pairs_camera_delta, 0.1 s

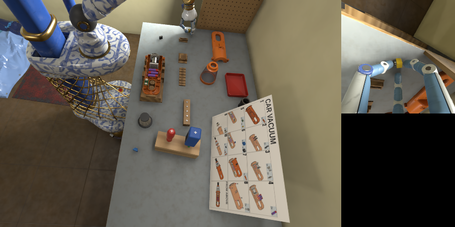R 125 -541 1148, 12 49 86, 98 7 -17, 28, tips 0 -21 146, 19 11 147, -20 11 147. Base. Camera 1582, 8 -44 -90

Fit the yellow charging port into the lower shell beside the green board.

position x=+1 y=+2 z=+3 rotation rx=-0.1 ry=+0.2 rz=+0.0 grip=-8 thumb thumb_x=+0 thumb_y=+3 thumb_z=+1 index index_x=-5 index_y=-3 index_z=+0 middle middle_x=+4 middle_y=-2 middle_z=+0 | base forward=+0 left=+0 turn_left=+0.0
